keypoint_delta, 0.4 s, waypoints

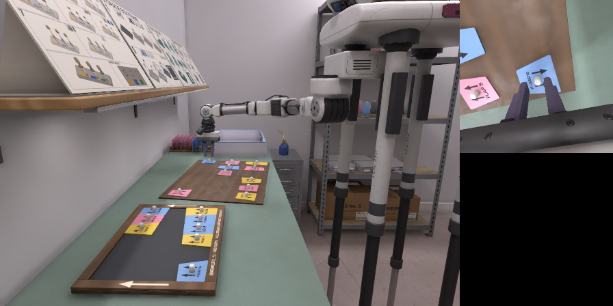R -111 361 1468, 0 100 0, -98 0 20, 26. Base. Camera 410, 0 23 97, 100 1 0

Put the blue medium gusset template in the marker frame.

R498524502501501501501500502 B500500500
